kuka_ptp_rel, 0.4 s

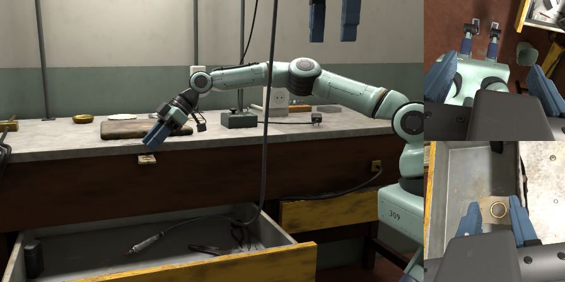R joints 49 47 53 52 -36 41 -28, 588 -466 339, 69 9 -72, 13 -99 0, 38. L joints -64 32 -23 44 -9 113 39, 292 -59 624, 0 0 -100, 0 -100 0, 94. Torso joints 287. Camera 747 618 599, -29 -93 -23, -95 30 0

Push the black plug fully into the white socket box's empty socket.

R: PTP_REL {A1 8.50, A2 -14.06, A3 -4.23, A4 15.28, A5 6.40, A6 0.06, A7 18.41}
R: GRIP(42.3)
